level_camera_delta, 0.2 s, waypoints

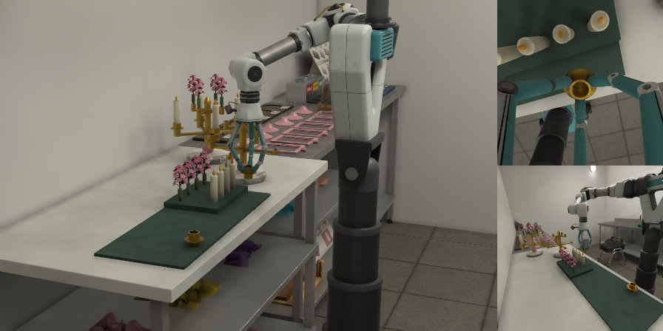R 2 617 2252, -1 100 0, 93 1 37, 24, tips 0 -19 199, 17 9 199, -14 8 199. Base. Camera 728, 0 26 97, 100 0 0

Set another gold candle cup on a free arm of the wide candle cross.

R523467557501519499484t500507499i490494497m509494497 B500500500
